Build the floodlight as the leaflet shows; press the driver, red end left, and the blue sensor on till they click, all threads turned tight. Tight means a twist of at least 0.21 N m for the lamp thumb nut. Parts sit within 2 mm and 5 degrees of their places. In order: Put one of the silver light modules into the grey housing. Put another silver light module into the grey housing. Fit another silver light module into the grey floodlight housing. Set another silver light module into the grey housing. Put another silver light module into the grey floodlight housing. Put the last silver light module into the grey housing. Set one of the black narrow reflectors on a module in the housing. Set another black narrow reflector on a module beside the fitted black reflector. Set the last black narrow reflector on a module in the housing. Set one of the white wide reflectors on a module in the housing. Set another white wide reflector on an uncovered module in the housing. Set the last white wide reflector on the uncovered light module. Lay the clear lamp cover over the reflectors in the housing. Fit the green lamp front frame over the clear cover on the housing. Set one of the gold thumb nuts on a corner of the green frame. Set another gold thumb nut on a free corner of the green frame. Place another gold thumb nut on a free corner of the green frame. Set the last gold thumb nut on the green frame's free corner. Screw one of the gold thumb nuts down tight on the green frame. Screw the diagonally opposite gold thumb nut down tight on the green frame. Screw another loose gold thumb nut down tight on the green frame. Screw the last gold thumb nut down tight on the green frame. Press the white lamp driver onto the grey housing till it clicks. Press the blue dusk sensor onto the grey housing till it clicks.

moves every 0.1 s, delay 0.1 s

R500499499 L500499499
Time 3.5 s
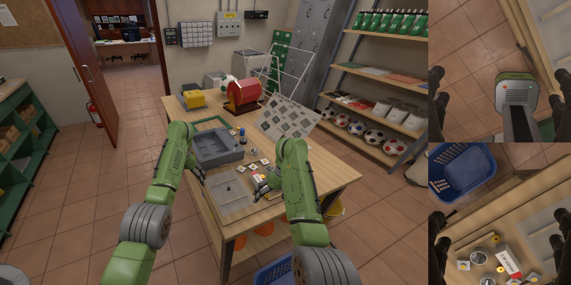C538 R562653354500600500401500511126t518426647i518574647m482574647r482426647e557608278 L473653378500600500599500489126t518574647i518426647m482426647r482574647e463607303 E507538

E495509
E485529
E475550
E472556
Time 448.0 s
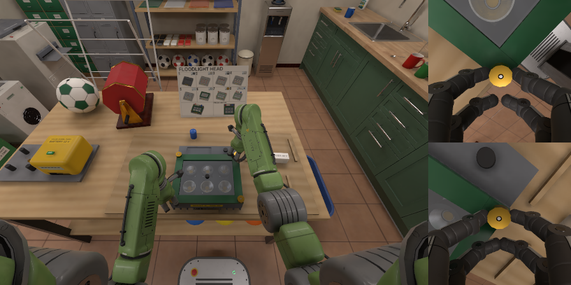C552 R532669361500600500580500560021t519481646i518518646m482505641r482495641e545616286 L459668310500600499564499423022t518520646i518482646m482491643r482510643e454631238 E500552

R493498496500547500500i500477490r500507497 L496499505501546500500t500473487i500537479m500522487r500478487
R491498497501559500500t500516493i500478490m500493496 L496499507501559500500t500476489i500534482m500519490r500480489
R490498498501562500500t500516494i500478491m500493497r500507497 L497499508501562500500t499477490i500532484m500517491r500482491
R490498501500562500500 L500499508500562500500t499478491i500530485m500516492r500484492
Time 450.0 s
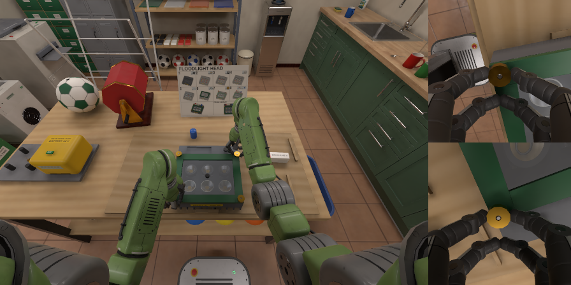C552 R531668369500600500410500543022t519480647i518518646m482506642r482494642e544624296 L466668312500600500532500595021t518518646i518481647m482495642r482507643e453618237 E500552

R507499492500562501500 L496500492500562500500t500489496i501519493m500504498r500495498
R506499491500562501500 L494500493500562499500i501519493
R504499490500562500500t500514495i500483493 L493500494500562499500i501519493
R501499490500561500500 L492500496500561500500i501519492
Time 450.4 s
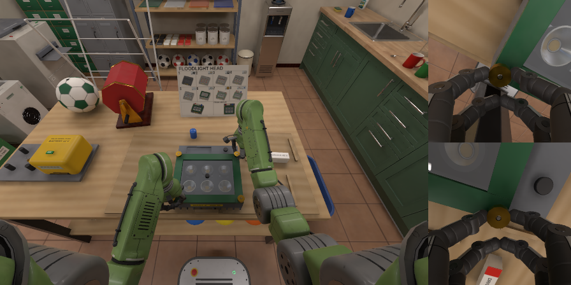C552 R533668366499600500477500597022t519480647i518518646m482506642r482494642e545628294 L464668309500600500593500536021t519519646i518481647m482495642r482507643e453615234 E500552

R499499490500557500500t500510496i500487495m500497499r500503499 L492500498500558500500t499491497i501514495m500503499r500496498
R499498493500537500500t500504499i500495499m500499500r500501500 L495499499500538500500t500497499i500505498m500501499r500499499
R500499497499515500500t500499500i500499500m500501500r500499500 L498500499500515500500t500500499i500499500m500499500r500501500
Rt500499500i500501500m500501500r500499500 L500500498t500501500i500499500m500499500r500501500
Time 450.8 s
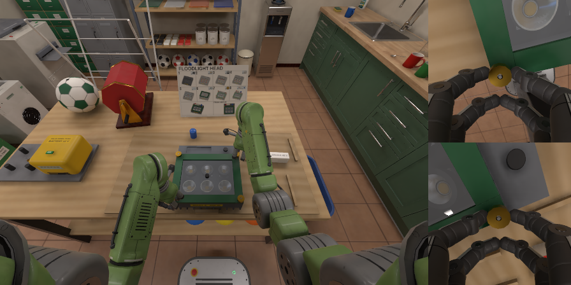C552 R533668363500600500540500591024t518480647i518519647m482507642r482493642e545631291 L461668309500600500596500471023t520520647i518481647m482494642r482508643e453616233 E500552

Rt500499500i500502500m500502500r500498500 Lt500502500i500499500m500498500r500502500
Rt500498500i500502500m500502500r500497500 Lt500502500i500498500m500497500r500502500
Rt501495499i500505499m500508501r500492501 Lt500505500i500495500m500491501r500508501
Ri500505500m500512503r500488503 Lt499504500m500487503r500512503
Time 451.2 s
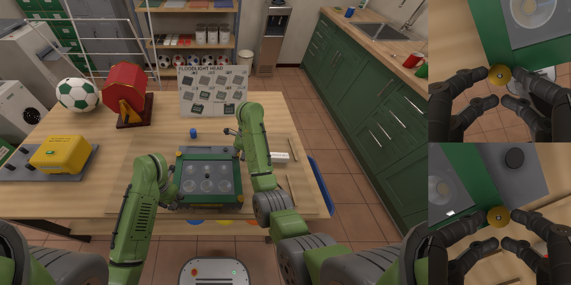C552 R533668363500600500541500591029t518477647i518521647m482509643r482491642e545631292 L461668309500600500596500471028t519522646i518478647m482492642r482510643e453616233 E500552

R500499499t500499500i500503500m500512503r500488503 Lt499501500m500487503r500512503
Rm500509503r500491503 Lt499500500i500499500m500491503r500508502
R500499499501496500500m500506501 L501499499500496500500m500494502r500505501
R501499502501476500500r500497501 L504499498500476500500
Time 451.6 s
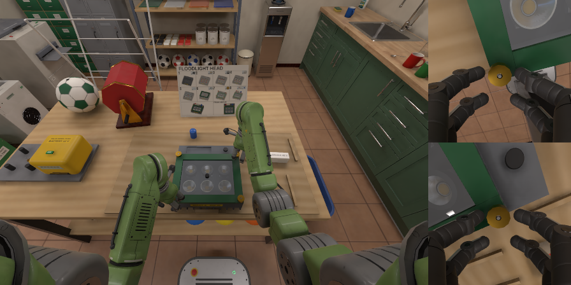C552 R533668363500600500541500591035t518475647i518525647m482522646r482478646e545631292 L461668309500600500596500471035t518525647i518474647m482478646r482522646e453616233 E500552

R502499506500455500500 L507499498500453500500
R501499508500443500500 L509499500500441500500
R499499509500441500500m500501501r500499500 L510499502500439500500
R497499508500441500500 L509500504500439500500
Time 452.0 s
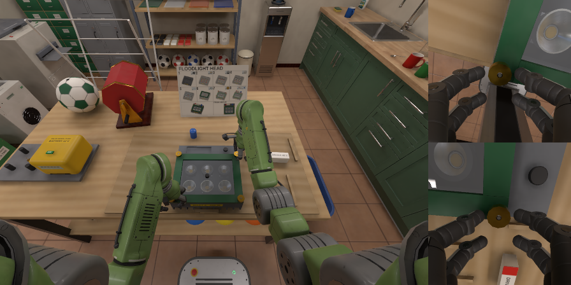C552 R533668366500600500478500597034t518475647i518525647m482524646r482476646e545629294 L464668309500600500593500536035t518525647i518474647m482476647r482524646e453619234 E500552

R495499506501444500500t500504499i500497500m500498500r500502500 L507500505500443500500t500497500i500504499m500503500r500498500
R497500503501464500500t500509500i500492500m500492500r500508500 L504500504500464500500t500492500i500509499m500509500r500492500
R499500500t500512500i500488500m500488500r500511500 L501500500500486500500t500488500i500513500m500512500r500489500
Rt500501500i500489500m500488500r500511500 Lt500489500i500502500m500507500r500489500
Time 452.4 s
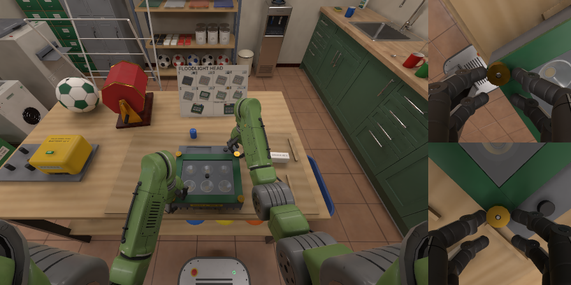C552 R532668369500600500424500565025t518479647i518520647m482521647r482480646e544626295 L466668311500600500552500585026t518520647i518478647m482481647r482520646e453625237 E500552

Rt500508496i500489495m500491496r500509496 Lt500494496i500512495m500509495r500491496
R500500499t500520490i500473485m500478487r500522488 Lt500482490i500528486m500523487r500479488
R500499498500500500500t500531483i500461474m500468477r500532478 L500500499t500472483i500541475m500534477r500469478
Ri500461475m500474482r500526482 Lm500527483r500474483
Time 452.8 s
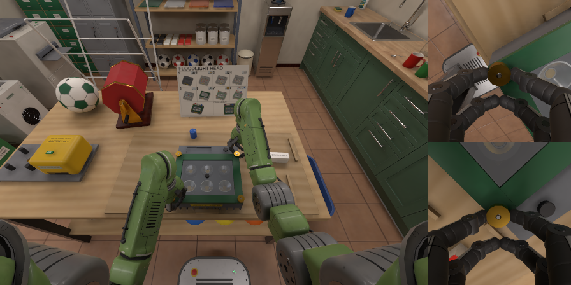C552 R532668369500600500424500565022t518480647i518518646m482507642r482493642e544626295 L466668311500600500551500586022t518518646i518480646m482494642r482507642e453625237 E500552

R500498499t500532483i500458474m500474483r500526483 Lt500470484i500543475m500527483r500473483
Rm500474484
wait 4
R500498499500501500500 L500499499500502500500
R501498498500508500500 L500499498500509500500
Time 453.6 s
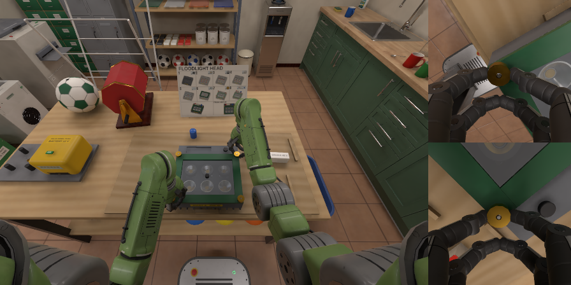C552 R532668369500600500424500565020t519482646i518518646m482505641r482495641e544626295 L466668311500600500552500586020t519517645i518480646m482496641r482506641e453625237 E500552

R502498497500516500500 L499498496500516500500
R502498496500521500500 L498498496501520500500
R502498496500521500500 L498499496501521500500
R502498496500521501500 L499499495500521500500
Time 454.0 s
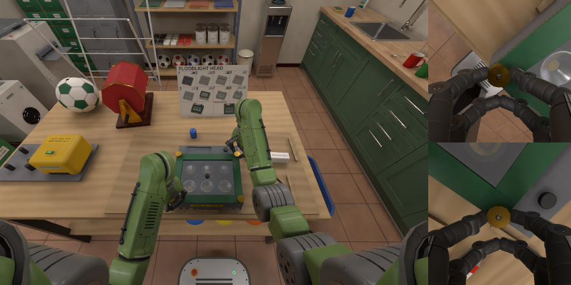C552 R533668367500600500440500580020t518481646i518517646m482505641r482495641e545627294 L465668310500600500569500572020t519517645i518481646m482496641r482506641e453623236 E500552

R502498496500520501500 L499499495500520500500
R501498497500513500500 L500499496500513500500
R500498498500506500500 L501499497500506500500
hold
